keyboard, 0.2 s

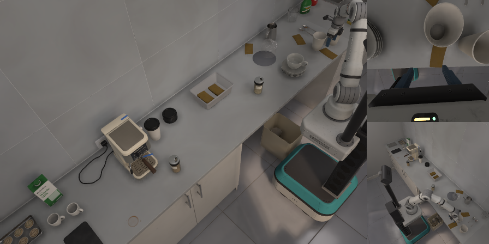R 839 1399 1639, -1 100 0, 71 1 70, 74. Base. Camera 1534, -8 80 60, 99 11 0

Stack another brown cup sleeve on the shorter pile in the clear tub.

> d28 f30 w9 e6
